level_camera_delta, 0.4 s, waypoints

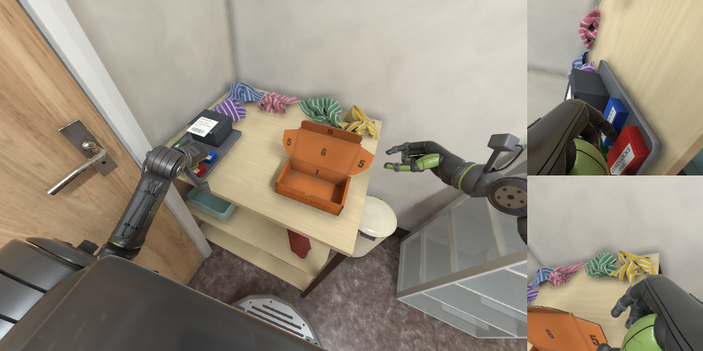R 327 379 360, -76 53 37, 44 0 90, 21, tips 15 21 124, 16 72 125, 6 43 75, -10 40 66, -22 39 60. L -233 508 451, -41 86 31, -53 5 -85, 25, tips 14 -17 124, 16 -70 124, 6 -45 63, -10 -42 56, -22 -42 51. Base. Camera 1335, 0 78 63, 100 0 0

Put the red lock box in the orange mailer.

R500500501500499500500t500500500i499500500m500500500r499500500l500500500 L503473501500500500484t502487498i501505499m500500500r500499499l501501500 B500500500
